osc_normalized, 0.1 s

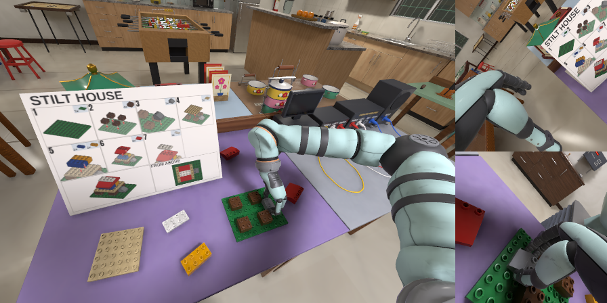R 398 -276 807, -1 1 -100, -100 0 1, 26, tips 13 19 104, 17 57 105, 3 58 105. L 396 337 1154, 0 0 -100, -100 0 0, 81, tips 13 10 103, 18 -89 104, 3 -90 105. Base. Head -21 29. Camera 224 -32 1244, 65 -31 -69, -34 -93 10

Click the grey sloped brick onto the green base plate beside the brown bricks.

[0.006, -0.004, 0.000, 0.000, 0.000, 0.000, 0.72, 0.000, 0.000, 0.000, 0.000, 0.000, 0.000, 0.000, 0.000, 0.000, -0.002, 0.002, 0.000, 0.000, 0.000, 0.000, -1.00, 0.000, 0.000, 0.000, 0.000, 0.000, 0.000, 0.000, 0.000, 0.000, 0.000, 0.000, 0.000, 0.000, 0.000]
